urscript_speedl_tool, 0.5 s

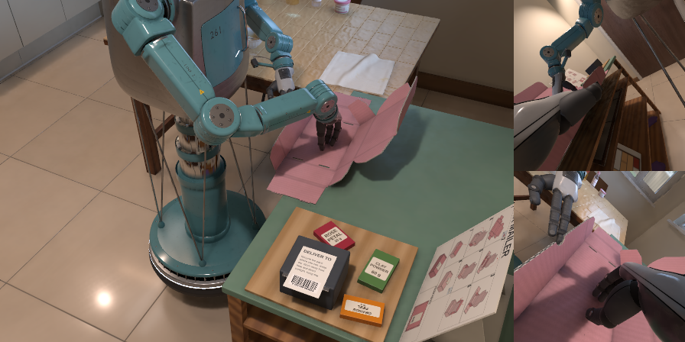R 172 960 1198, -6 99 -10, 56 12 82, 23, tips 15 28 125, 21 66 126, 4 66 126. L 65 986 1387, 6 95 -30, -18 31 93, 38, tips 58 -91 69, 27 -144 97, 11 -144 111. Base. Camera 1780, -2 66 75, 100 2 0

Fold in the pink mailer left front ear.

speedl(in_tool([0.000, 0.000, 0.000, 0.00, 0.00, 0.00]), a=5) # right
rq_move(175) # right
set_thumb([0.000, 0.000, 0.000]) # right
set_index([0.000, 0.000, 0.000]) # right
set_middle([0.000, -0.002, -0.001]) # right
speedl(in_tool([-0.043, 0.143, -0.099, -0.45, 0.02, 0.00]), a=5) # left
rq_move(144) # left
set_thumb([0.000, 0.000, 0.001]) # left
set_index([0.000, 0.000, 0.000]) # left
set_middle([-0.008, -0.011, -0.012]) # left
set_base([0.000, 0.000, 0.000])
